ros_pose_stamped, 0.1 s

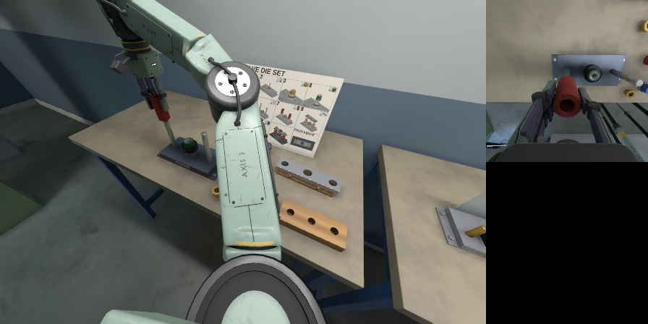R 697 378 218, 0 0 -100, -30 -95 0, 38. Base. Head 10 46. Camera 236 14 469, 69 12 -72, 17 -99 0
pose: {position: {x: 0.6973, y: 0.3778, z: 0.2177}, orientation: {x: -0.989, y: 0.151, z: 0.000, w: 0.001}}
gripper: {position: 0.0380}
base: {forward: 0.0000, left: 0.0000, turn_left: 0.000}
head: {pan: 0.171, tilt: 0.799}

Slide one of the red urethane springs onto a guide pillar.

pose: {position: {x: 0.6974, y: 0.3768, z: 0.2137}, orientation: {x: -0.989, y: 0.151, z: 0.000, w: 0.001}}
gripper: {position: 0.0287}
base: {forward: -0.0001, left: -0.0001, turn_left: 0.000}
